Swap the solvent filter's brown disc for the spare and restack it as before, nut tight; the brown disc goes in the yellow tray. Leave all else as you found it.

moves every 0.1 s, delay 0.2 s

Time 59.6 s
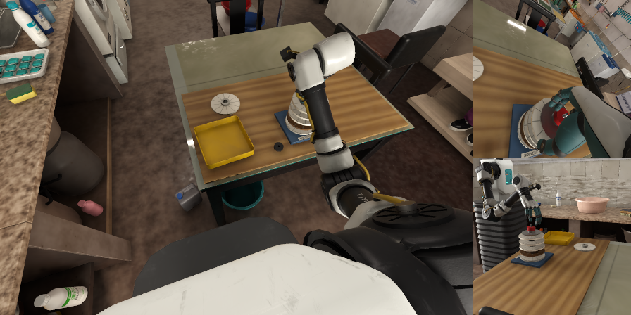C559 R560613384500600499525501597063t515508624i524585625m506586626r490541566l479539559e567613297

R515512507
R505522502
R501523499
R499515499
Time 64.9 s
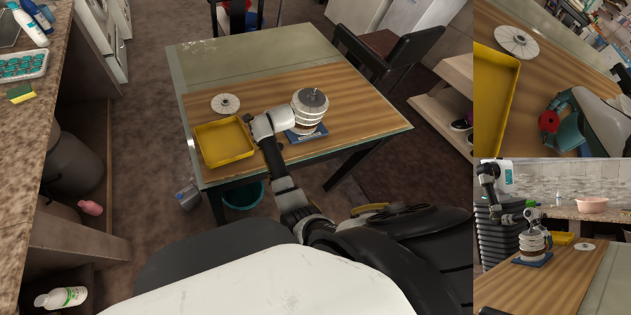C559 R533661378500600500504500600033t515522624i524570625m506570625r490543556l478542551e543627276

R499495500t500495500i500505500m500505500
R499488500t501486500i500515500m500515500r500500503l500499502
R500481499t501489500i500512500m500513500r500499504l501498505
R504466500500502500500i499508500m500509500r500498507l500499504
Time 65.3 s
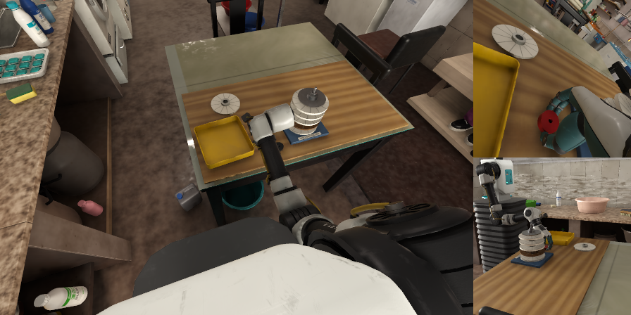C559 R533660378500600500506500600039t514519624i524573625m506573625r490543556l478542551e543627277

R508453502500503500500t500498500r500499504
R515445505500504500500r500501503l500500502
R522446506500505500500r500500502
R529449508500506500500r500500502
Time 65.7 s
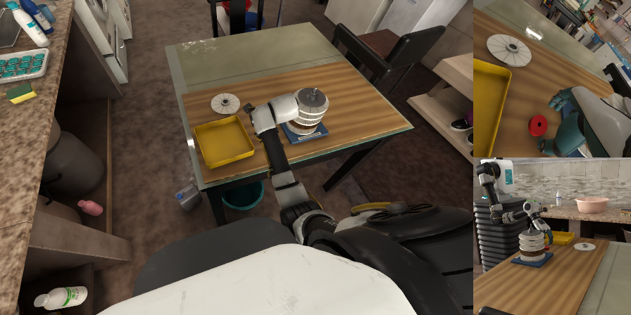C559 R534648379500600500508500600062t515508624i524585626m506586625r490541562l478540556e544626280

R533451509500506500500l500500502
R537455511500507500500r500500502
R540457512500508500500
R542462512500508500500r500499501
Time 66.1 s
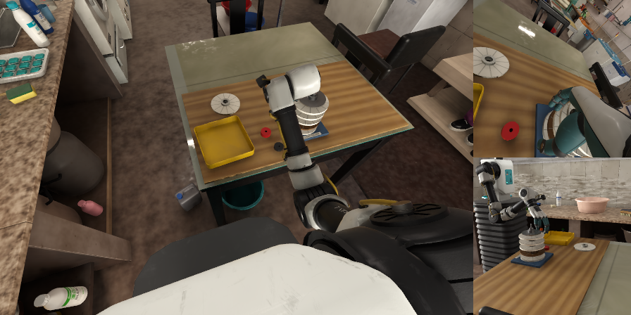C559 R543630382500600500515500599062t515508624i524585626m506586625r490541564l478540557e554620290

R543466512500507500500l501499501
R537477510500505499500
R528489508500504499500
R515509504
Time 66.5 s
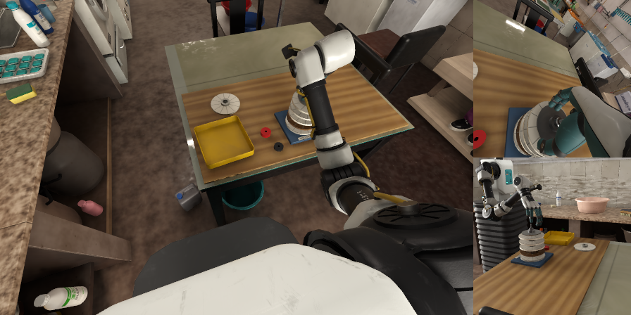C559 R562613387500600500526500597062t515508624i523585626m506586625r490540566l478540559e569610299

R505523501
R500530498
R499526498
R499516498
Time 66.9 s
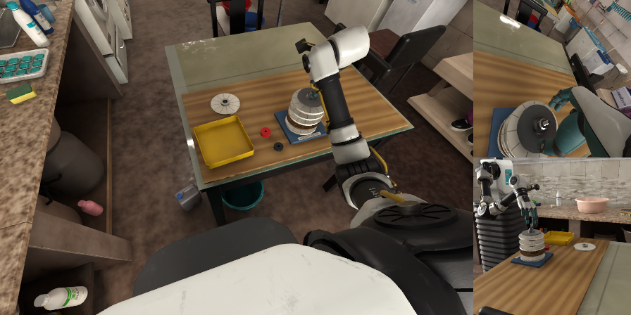C559 R570614390500600499529501596062t515508624i523585626m506586625r490540566l479539560e574608299

hold
R499502498
Rm501500500
hold
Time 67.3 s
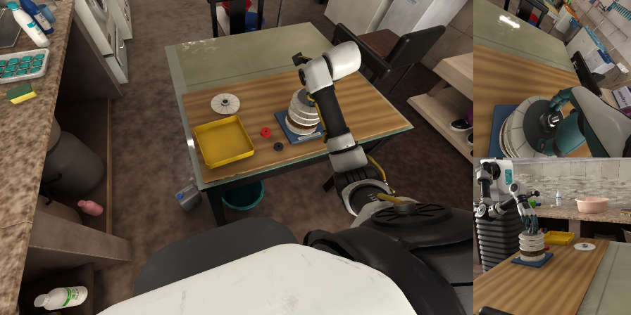C559 R570622390501600500530500596062t515508624i523585626m506586625r490540566l479539560e575610296

Rt500512500i500489500m500488500
hold
R499502499t500512500i500489500m500488500
Rt500511500i500488500m500488500
Rt500510500i500487500m500489500
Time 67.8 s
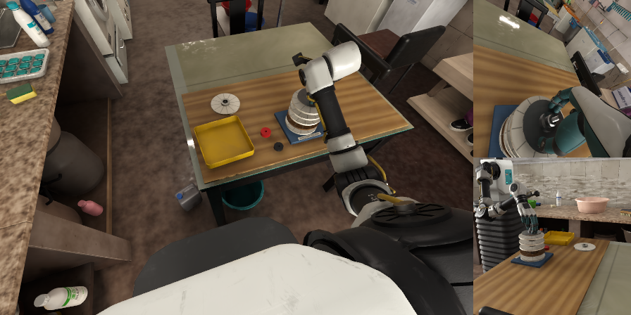C559 R570622390500600500530499596050t515513625i524579626m506577625r490540566l479539560e575610296

Rt500511500i500492500m500495500
Rt500510500i500493500m500501500
Rt501508498i499495498m500496498r500500499l500500499
Rt501516495i498490497m500490496r500500497l500500497
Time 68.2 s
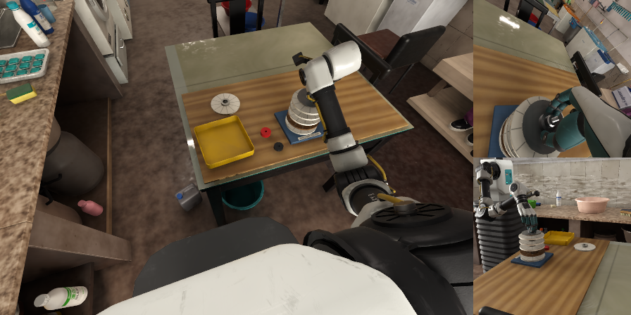C559 R570622390500600500530499596030t515522625i524568626m506566626r490540566l479539560e575610296

Rt502523492i498487495m499486495l501500497
R499496499r500500497
R499484498t503525492i498486496m499487495r500500497l501501497
R499469499500500500500
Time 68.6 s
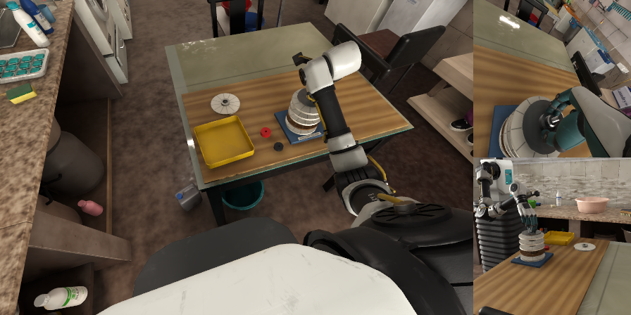C559 R570622390500600500530500596026t515524624i524566625m506565625r490540563l479539557e575610296

R498455499r500500497
R495456500t502525492m501488496r500500497l500500498
R490464504
R480482511500501500500r500501498l500500498
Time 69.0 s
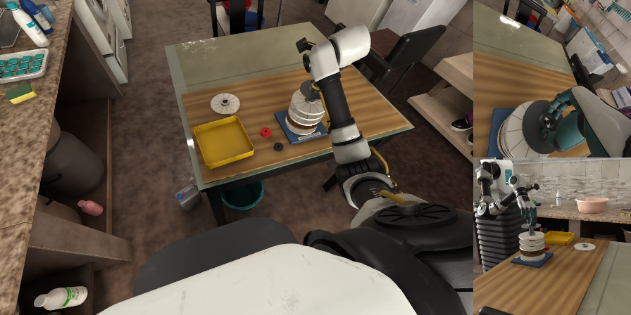C559 R570611390500600500530500596026t515525624i523566625m505564625r490540560l479540554e575607299

R469499518500502500500
R460512522
R457518524500502500500r499501499l500501499
R459522523
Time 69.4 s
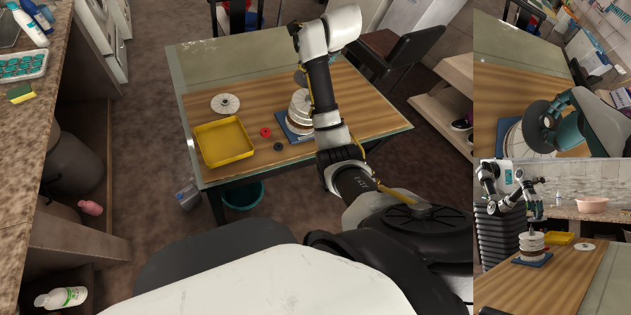C559 R561606395500600499531501595026t515525624i524566625m507565625r491541558l479540552e563605307

R461527522501502500500
R464532520501502500500m499487495r500501499l500501499
R467536518501502500500
R471541516501502500500
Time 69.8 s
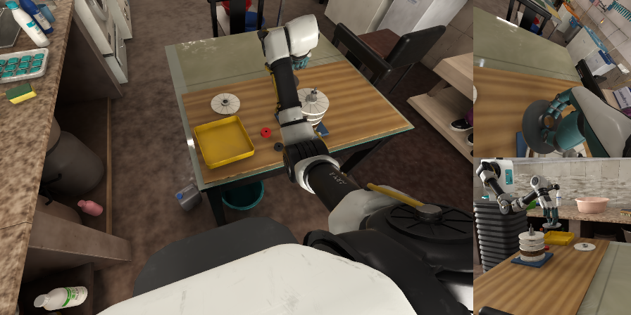C559 R545616405500600499533501594026t515525624i524566625m507565625r490541557l478541551e544605311

R475543513501502500500
R479546511501502500500
R483548509501502500500
R488547506501502500500
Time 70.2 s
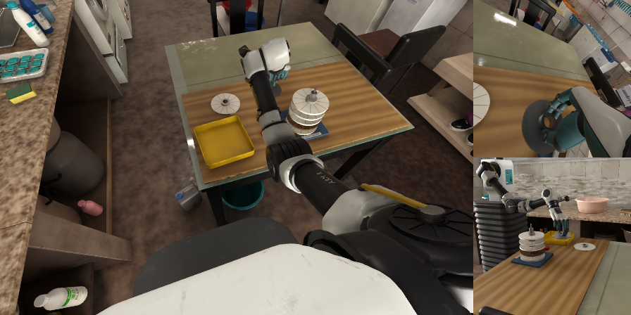C559 R534634412500600499536501593026t515525624i524566625m506564625r490542556l478542551e533604311

R491544504
R495537501501501500500
R498528500
R500517499
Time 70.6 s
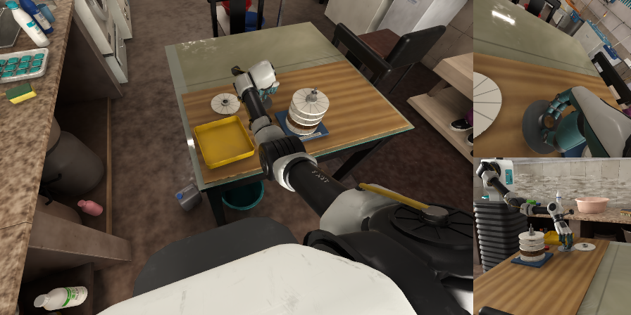C559 R529653415500600499537501593026t515525624i524566625m506564625r490542556l478542551e529602311

hold
Rt501525492r500501499
hold
R500498498
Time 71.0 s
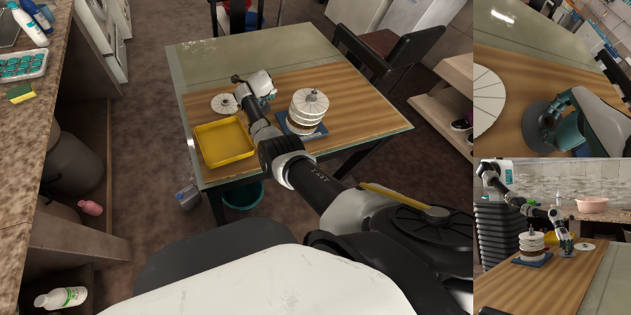C559 R529659415500600500538500593026t515524624i524566625m506564625r490542556l478542551e528601312

hold
R500499498t500519495i499490497m500491496
R500499498500501500500t500506499i500497499m500497499
R500499498500502500500t500499500i500501500m500501500
R500498499t500497500i499503500m500503500
R500495499t500495500i499505500m500505500
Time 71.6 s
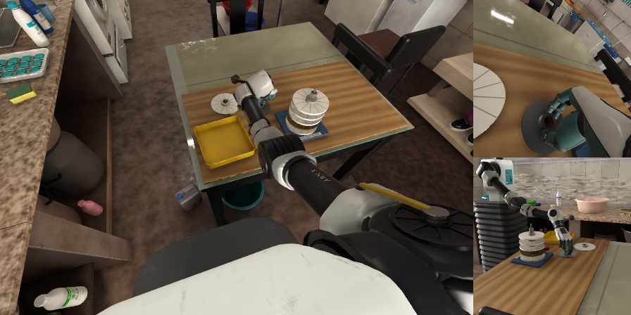C559 R529660415500600500538500593026t515524624i524566625m506564625r490543556l478542550e528601312

R500487498500501500500t500484500i500517500m500520500r500498504l500499504
R499479498i500518500m500519500r500499503l500499503
R499475499t500490500i500512500m500514500r500498507l501498506
R499476499t500498500m500504500r500499504l500499503
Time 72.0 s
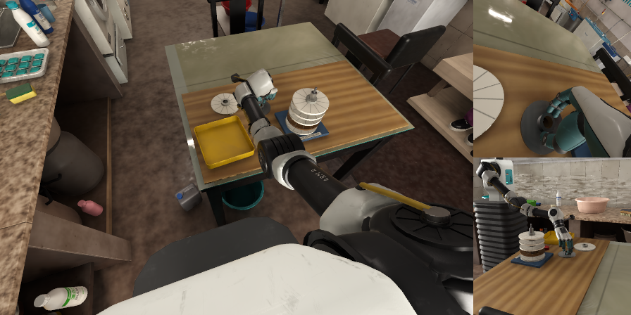C559 R529658415500600500540500592040t515517625i523573626m506572626r490542556l478541551e528601312

R499484499
Rr500500502l500500502
Rr500500502
Rr500500502
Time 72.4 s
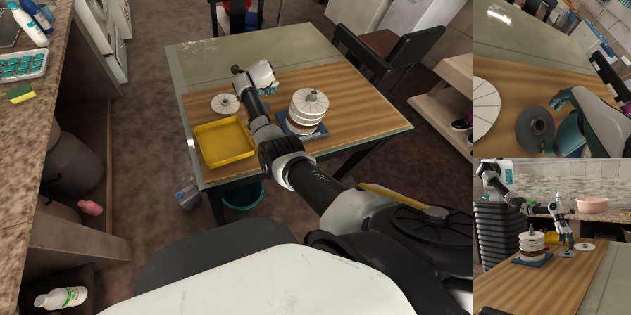C559 R529650415500600500540500592063t515508625i523585626m506586626r490540562l478540556e528602312

Rr500500502l501500502
Rt500499500i500501500m500499499
Rt500495501i498506501m499488496l500500501
Rt500488500i495513500m499470481
Rt500483499i494517499m499464463
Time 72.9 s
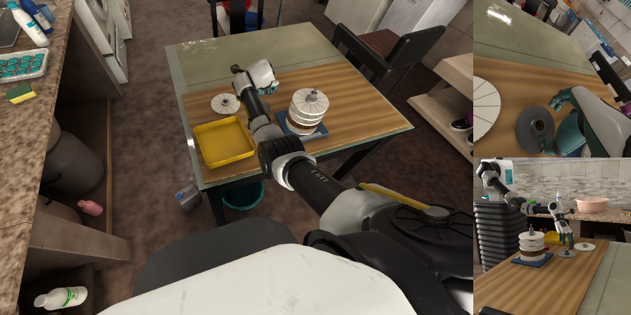C559 R529650415500600500540500592062t515508625i523585626m506585625r490540565l479540559e528602312

Rt500485498i494514498m500472460r500500501
Ri498508498m501487472
Ri497502499m501496489
Ri499500500m501498493
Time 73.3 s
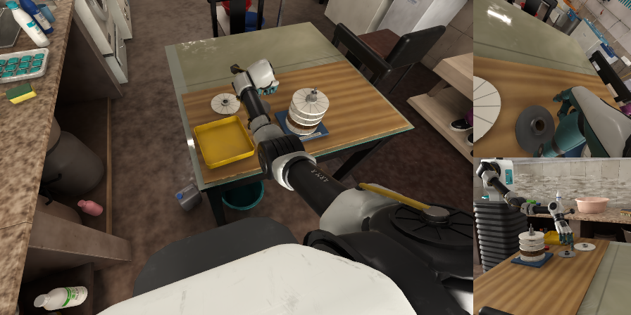C559 R529650415500600500540500592071t515490624i517605624m505546585r490540566l478540559e528602312

Rm500500495
R503492496501501501500t500511501i499489501
R510481492502503503500
R517469486504505504500t500514501i500487501
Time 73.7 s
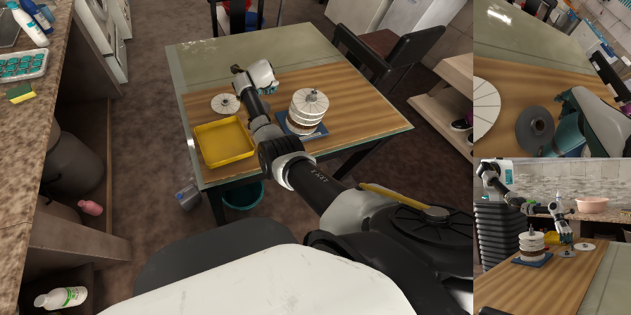C559 R529650415500600500540500592071t515488623i515605624m506543575r490540566l478540559e528602312

R522460482505507506500t500512500i500490500
R526455480505509507500t500506501i501493501m500500499r500500499
R527454480505509508500t500504500i500497500r500499500
R528456478506510508500t500507500i500495500r500500499
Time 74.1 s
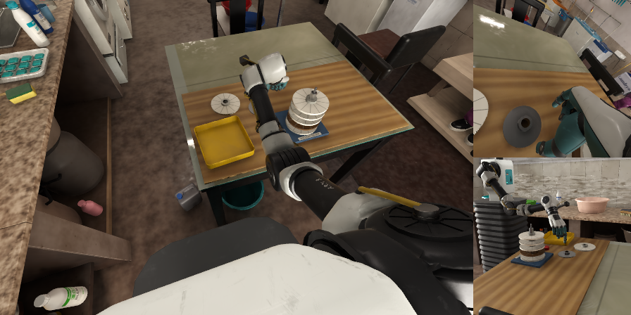C559 R536637410493600506547498588046t515505625i515588626m506544575r490540566l478540559e534608307

R531459476506510509500t501517499i501485499m500500497r500500497l501500498
R535464473507511509500t500501500i500498500m500500501r499500500l501500500
R539469470507511510500i500504500m500500501r500500501
R542479468507511510500
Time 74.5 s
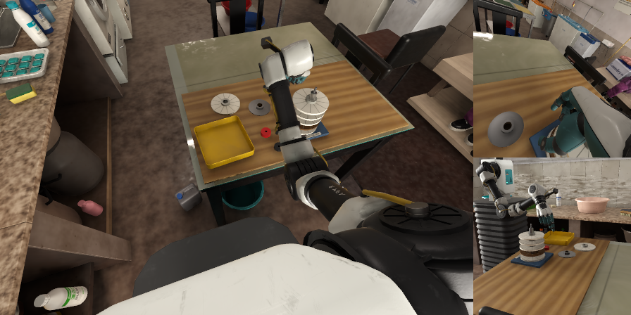C559 R548621402483597517559497580030t515516625i516578625m506544573r490540564l479540558e546612303

R545487467507511509500
R542496468506510508500
R537503471505509507500
R531508475504507507500
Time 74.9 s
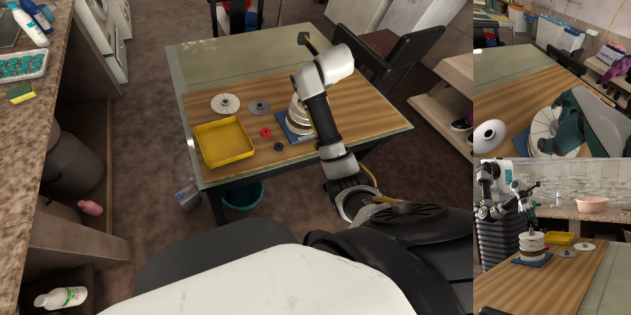C559 R564614390475592530572497570040t515509625i515585626m506544574r490540566l479539559e571614293

R521511484504506506500
R510511495503504504500
R496512510502503502500
R486512521
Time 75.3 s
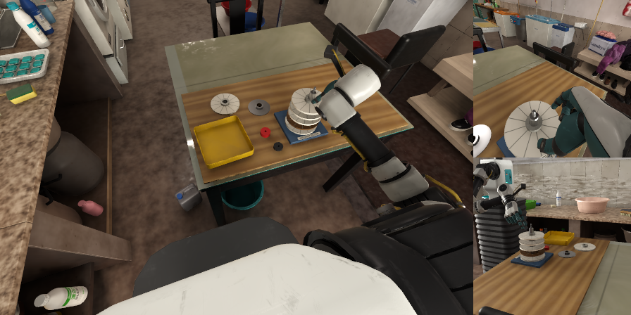C559 R575617382470587538578499562040t515509625i515585626m506544574r490540566l479539559e600602278

R482515521
R488516513
R495512505500500500500
hold
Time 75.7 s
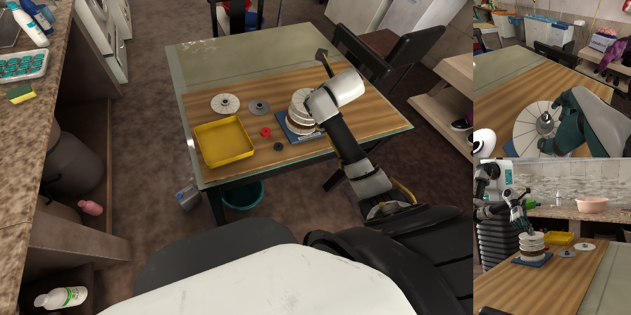C559 R571623388470587540579500561040t515509625i515585626m506544574r490540566l479539559e587611280

hold
hold
Rt500504500i500496500
Rt500511500i500489500
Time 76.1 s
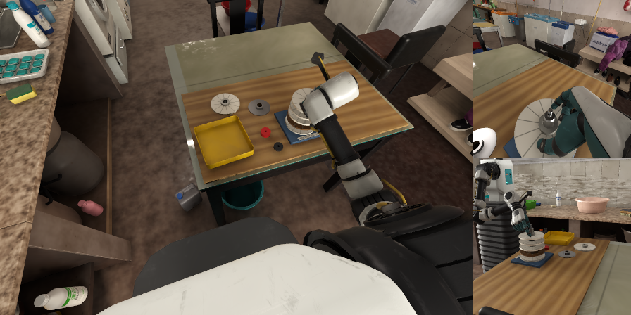C559 R571626390469587540579500561041t515509625i515585626m506544574r490540566l479539559e583613281

Ri500489500
Rt500510500i500488500
Rt500510500i500494500
Rt499504500i499494500
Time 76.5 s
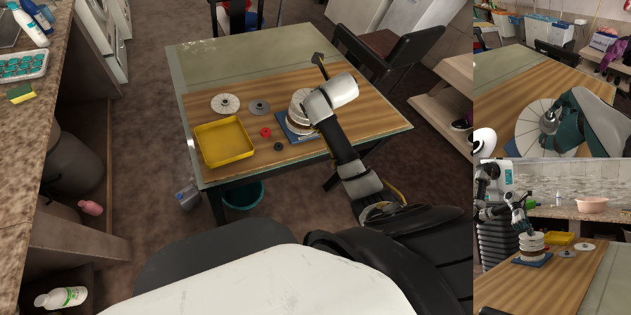C559 R571626389469587540579500561029t516516625i515576626m506544574r490540566l479539559e583614281

Rt499500499i500498499
Rt500504498i501492498m500500499r500500499
Rt500510497i501488497m500500497r500500497l500500498
Ri501490498
R499497499t500506499i500494499m500500497r500500497l500500497
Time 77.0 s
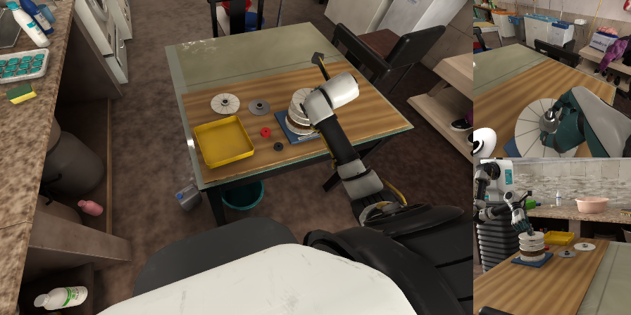C559 R571626389469587540579500561021t515521624i515569625m506544574r490540565l479539559e583613281

R499490499m500500497r500500497
R499481499i501494499m500500497l501500498
R499471499t500507499i501493499m500500497r500500497l501501498
R499465499t500506499i501494499m500500497l500501498
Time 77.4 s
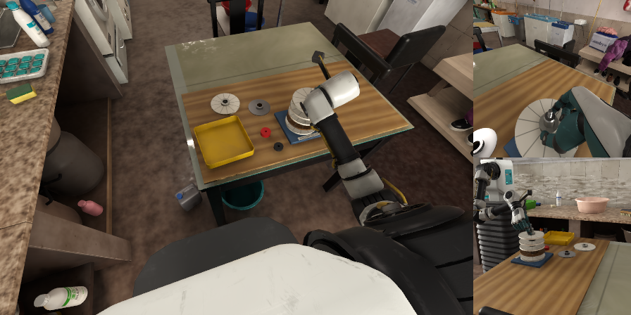C559 R571624389470587540579500561020t515521624i515569625m506544570r490540562l479540556e584613281

R499461499i501493498m500500497r500501498l500501498
R500462499t501508499i501491498m500500497l500501498
R505464501t501510499i501490498r499501498
R512469503t501512498i501489498m500501498l500501498
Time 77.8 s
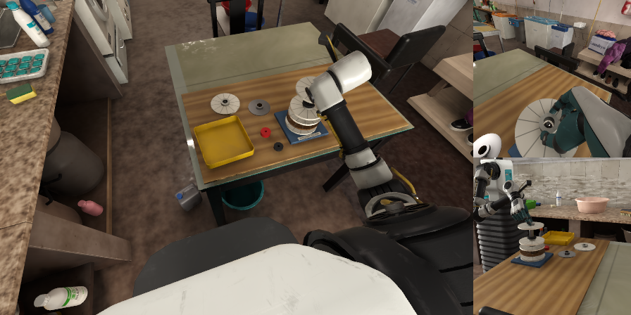C559 R570611389470587540579500561020t515521624i515569625m506544566r491541559l479541554e586609286

R526481507t501513497i501488497r499501498
R538495510t501514497i502486497
R544510511m500500499r500501499
R543521510r500501499
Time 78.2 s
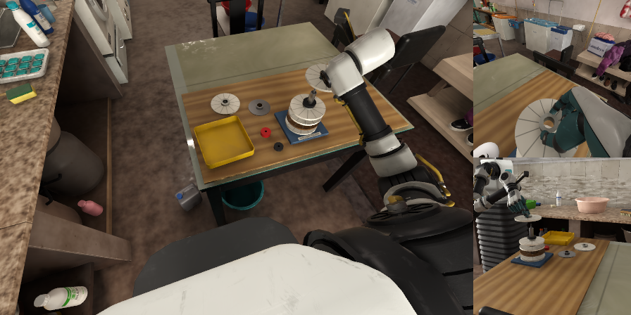C559 R578601392470587540579500561020t515522624i515569625m506545564r490542557l478542552e595600289

R539531510i502486496
R534537509
R528543507
R525546506
